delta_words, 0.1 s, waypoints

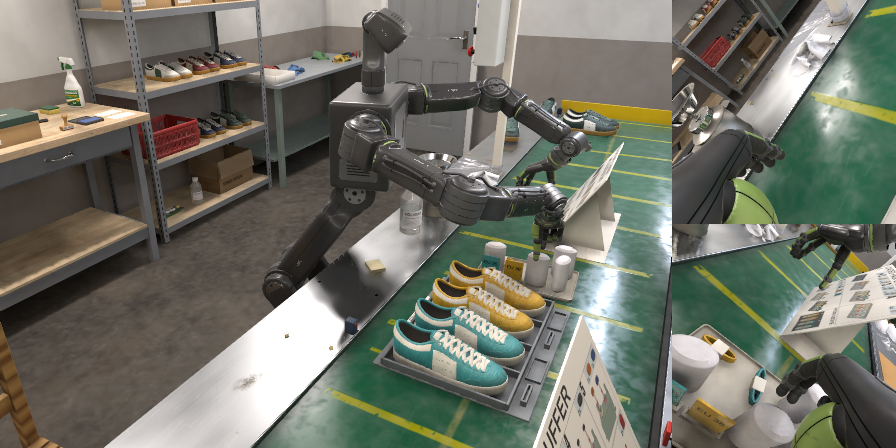R 547 720 1331, 1 100 1, 45 -2 89, 54, tips 15 12 124, 23 81 126, 7 81 125, -10 40 66, -22 39 60. L 657 695 1683, -3 100 -1, 55 0 -83, 94, tips 15 7 124, 21 -101 126, 4 -101 125, -13 -102 121, -28 -99 105. Base. Camera 837, -1 43 90, 100 1 0

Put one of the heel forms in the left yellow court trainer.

R left 1 down 16 near 1 tipaway 0 open 1t501500500i500500500m500500500r500500501l500500500 L right 0 tipnear 1 open 1t500501500i500500500m500499500r500500501 B500500500
